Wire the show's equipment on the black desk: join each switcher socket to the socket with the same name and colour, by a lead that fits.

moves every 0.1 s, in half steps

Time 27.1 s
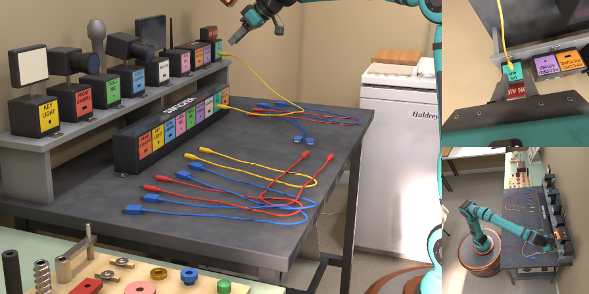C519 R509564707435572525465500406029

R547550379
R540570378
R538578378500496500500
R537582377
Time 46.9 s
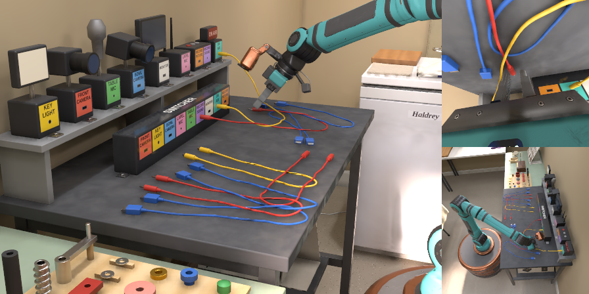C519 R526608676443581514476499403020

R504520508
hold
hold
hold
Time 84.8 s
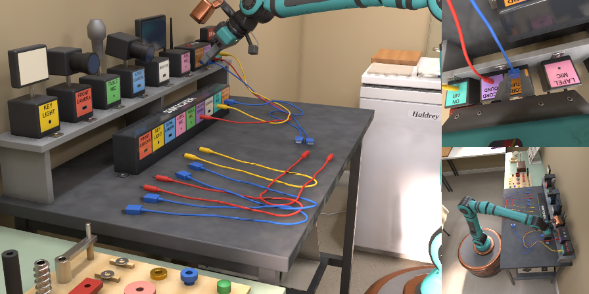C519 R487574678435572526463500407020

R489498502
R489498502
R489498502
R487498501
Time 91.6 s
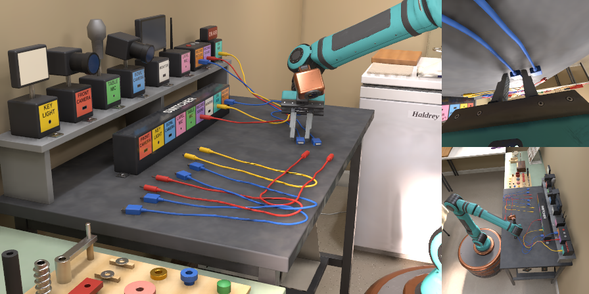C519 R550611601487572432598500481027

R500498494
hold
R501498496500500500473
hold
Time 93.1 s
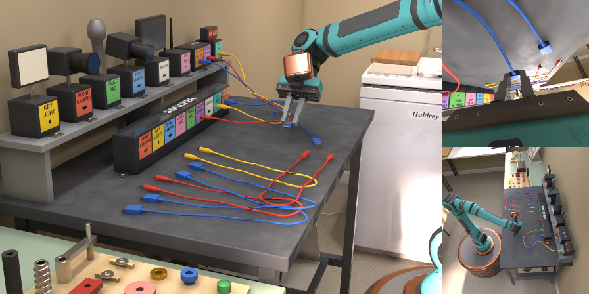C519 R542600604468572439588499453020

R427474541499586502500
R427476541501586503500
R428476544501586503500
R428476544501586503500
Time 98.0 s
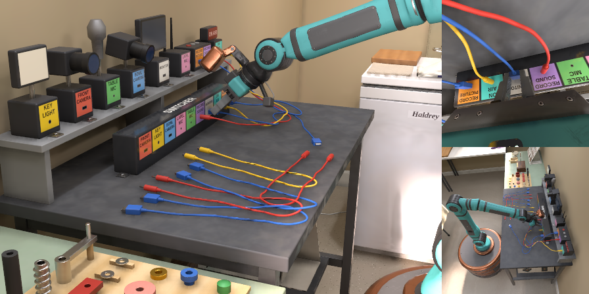C519 R495601632435571526463500407020

hold
R503498499500500500510
hold
hold
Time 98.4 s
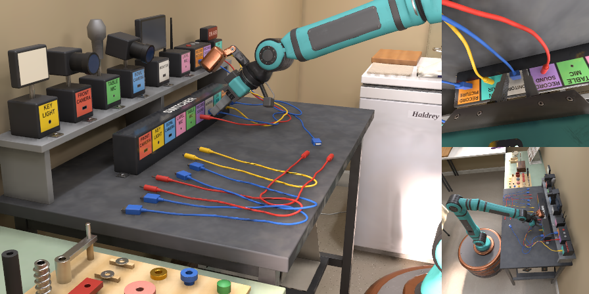C519 R496601632435571525464500407030

R503498499
R503494497
R513480494500498500500
R523460489500494500500
R544434480500484500500
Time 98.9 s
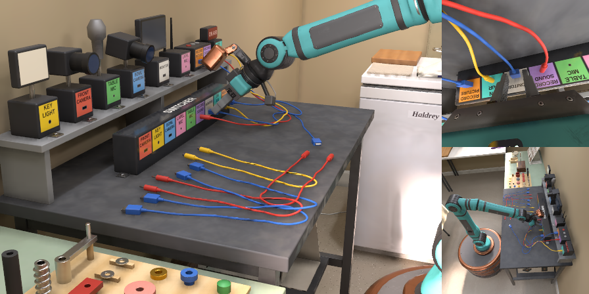C519 R497599631435571525464500407030

R560418471500472500508
R571426462500458500500
R576444455500444500500
R575470453500434500500
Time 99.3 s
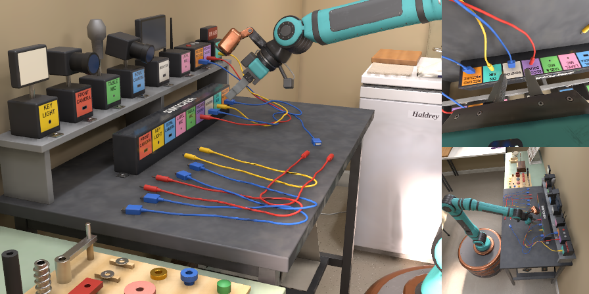C519 R507588626431572512483500402038

R576486449499424502500
R577498447499418502500
R581504447499414502500
R583508447499414502500
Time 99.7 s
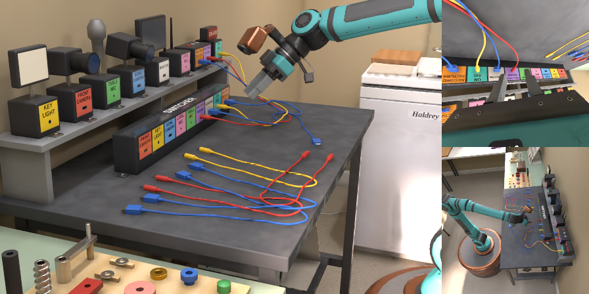C519 R519586618432571483525501403038

R585510448498412499500
R587512449498412499500
R588512451499412497500
R592512453499414497500
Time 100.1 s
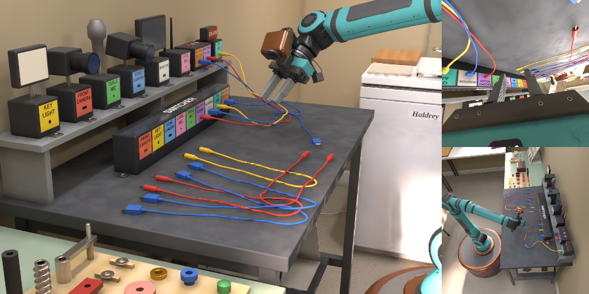C519 R532588610447571454566501425038

R592512453499414497500
R593512455497414497500
R594512458497412497500
R594514460499414497500
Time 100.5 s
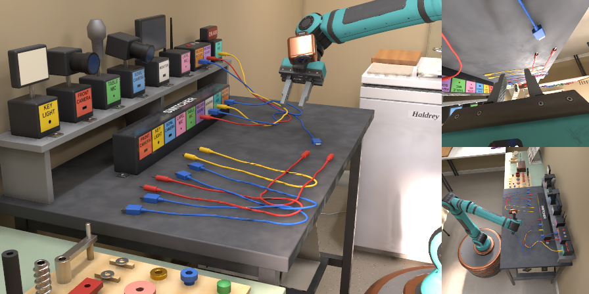C519 R546590603473571435593501463038

R590520463499418497500
R575530470499432497500
R554542479500452496500
R531544490500472496500
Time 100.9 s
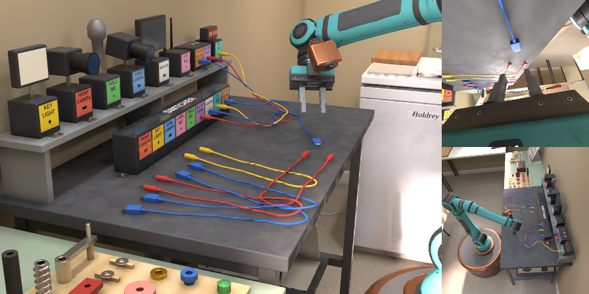C519 R559594598500571429600501502038

R515530495
hold
hold
R503500499
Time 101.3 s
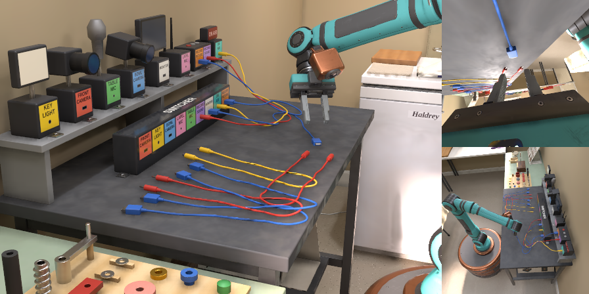C519 R560598597505571429600500507038

hold
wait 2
R503514499502504501500
R503530499502508501500
R503548497500512500500
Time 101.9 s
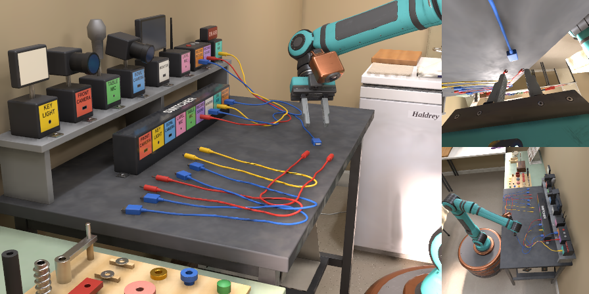C519 R560601597504571430600500505038

R503556497500512500500
R501554498500510500500
R501546498
R503528499
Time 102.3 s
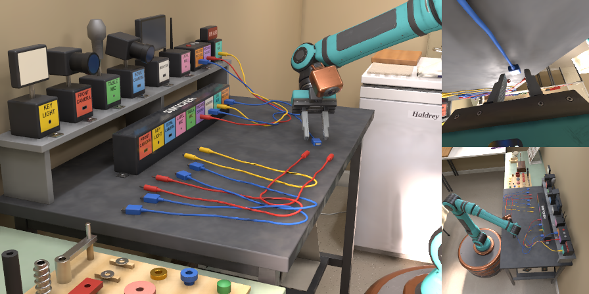C519 R560609597500571429600500500038

R503514499
hold
R501498498500500500462
R501498498
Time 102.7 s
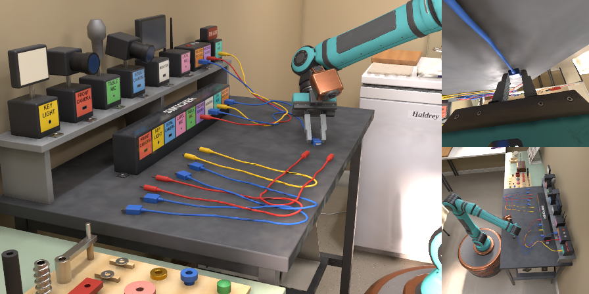C519 R561610597500571429600500500020

hold
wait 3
R500478500500502500500
R494456500500506500500
R473428505500520500500
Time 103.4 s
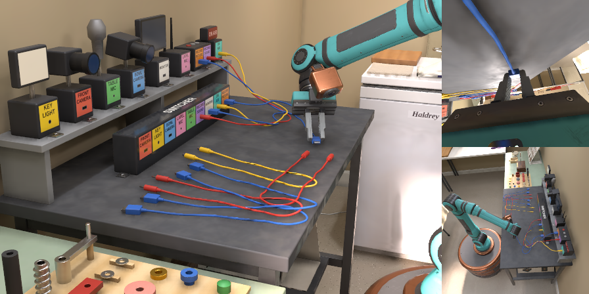C519 R560608597500571429600499499020

R445414510501536503500
R413410517499556502500
R390412521499570502500
R376414525499580502500
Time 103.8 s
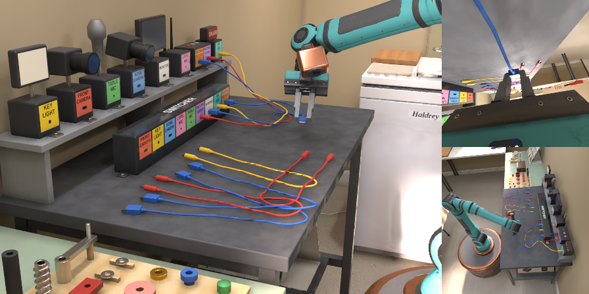C519 R549595599482571432597499475020

R371418527499584502500
R369422531499586504500
R371428533499586504500
R372438534500586504500
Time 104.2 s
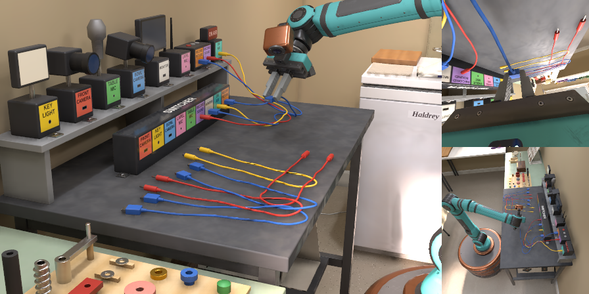C519 R528583604454571446576499435020

R374446535501586503500
R374456535501586503500
R375464537500586504500
R377474538500586504500
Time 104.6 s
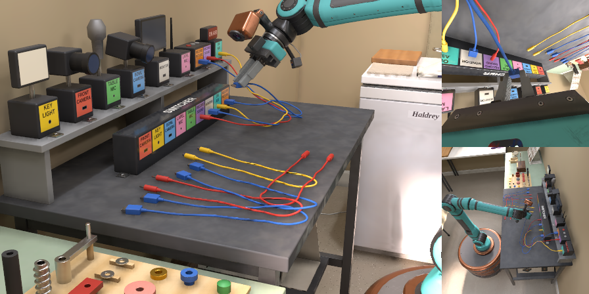C519 R508576610435571472538499408020

R382480538503586503500
R391486537503580503500
R398490533503574503500
R404492531502566505500
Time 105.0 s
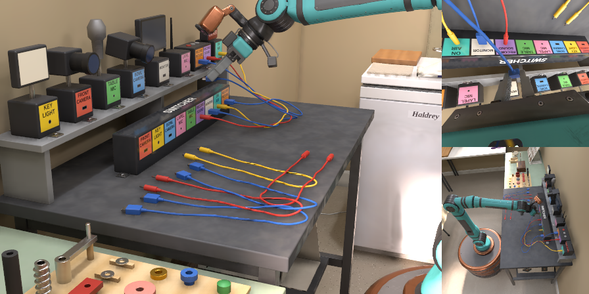C519 R490574616430571504495500400020

R399494531500560504500
R404498531501550503500
R415502528501534503500
R439502522
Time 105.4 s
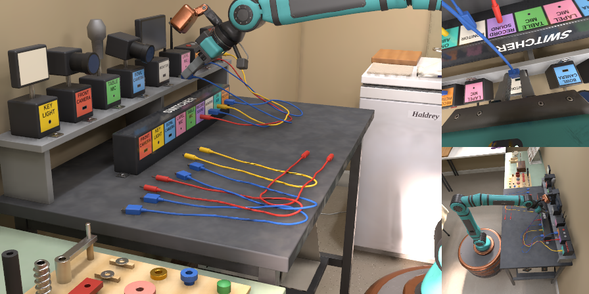C519 R475574621433571524466500406020

R467500514
R487498506
hold
R500498500
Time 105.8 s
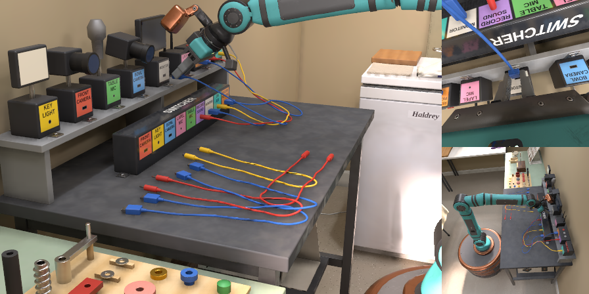C519 R471574623433570526463500407020

hold
hold
R497498501
R495498502
R490500503
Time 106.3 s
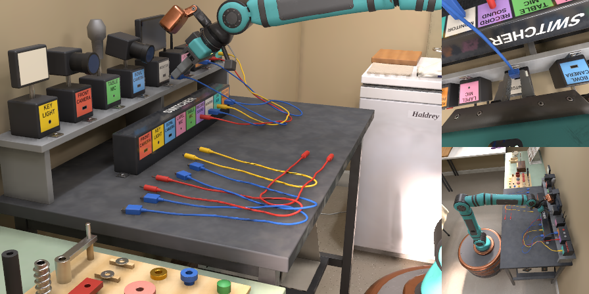C519 R470574623433570526463500407020

R490500503
R489498502
R490498503
R490496505
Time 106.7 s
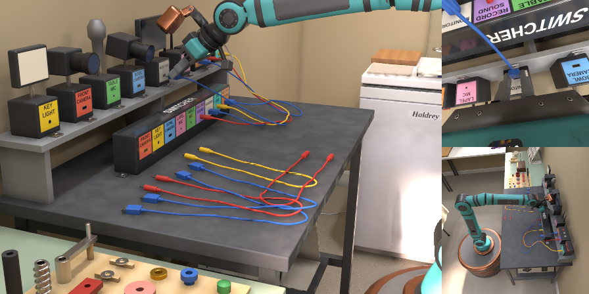C519 R468574624433570526463500407020

R490498505
R490498505
R488498504
R490498503
